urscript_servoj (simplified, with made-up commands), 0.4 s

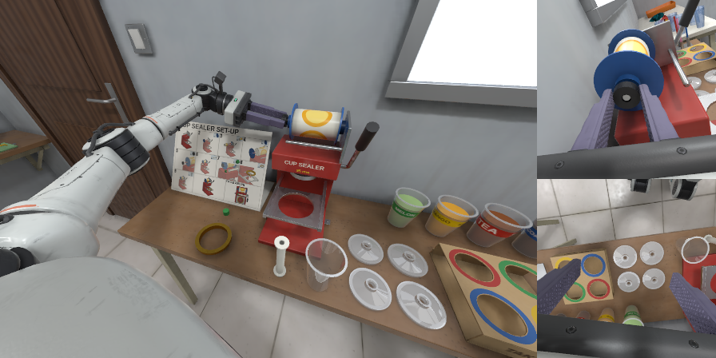R joints 155 26 -125 81 -36 102 -138, 404 -174 436, 0 0 -100, 0 100 0, 128. L joints 81 56 -66 47 -30 78 -92, 633 334 328, 42 -88 -21, -90 -37 -24, 37. Torso joints 298. Base. Head 34 37. Camera 141 49 521, 66 45 -60, 56 -83 0
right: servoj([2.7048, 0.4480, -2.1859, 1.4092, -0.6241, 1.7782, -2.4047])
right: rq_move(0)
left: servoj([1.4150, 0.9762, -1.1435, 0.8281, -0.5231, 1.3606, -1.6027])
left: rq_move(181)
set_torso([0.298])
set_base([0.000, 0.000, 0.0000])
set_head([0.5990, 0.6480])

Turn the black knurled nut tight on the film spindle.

right: servoj([2.7037, 0.4474, -2.1862, 1.4080, -0.6245, 1.7782, -2.4053])
left: servoj([1.3594, 0.9466, -1.0016, 0.8142, -0.6295, 1.3921, -2.4040])
left: rq_move(199)
